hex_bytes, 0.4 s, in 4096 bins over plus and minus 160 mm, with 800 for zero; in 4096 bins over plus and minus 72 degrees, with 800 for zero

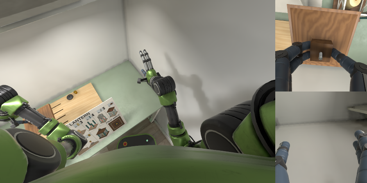R 32 532 444, -39 7 92, -3 -100 7, 126, tips 0 -75 146, 12 74 147, -12 74 147. L -599 656 145, 5 100 0, -82 4 -57, 34, tips 0 25 145, 12 -26 146, -12 -26 146. Base. Head -8 64. Camera 977, 0 90 44, 100 0 0

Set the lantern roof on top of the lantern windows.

805800804800800800000800800800800800800800800800BD0B858E17EF7FA81DD92800800800800800800800800800800800800800800
